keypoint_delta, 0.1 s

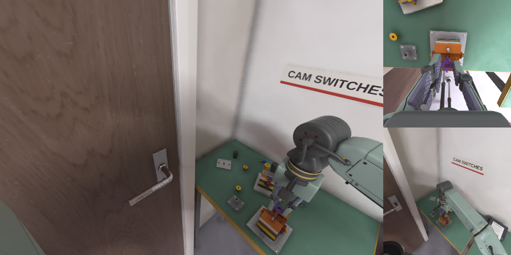R 250 424 246, 0 100 1, 67 0 -74, 20. Base. Camera 548, 0 55 84, 100 0 0

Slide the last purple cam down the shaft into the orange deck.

R500503498503500497497500504 B500500500
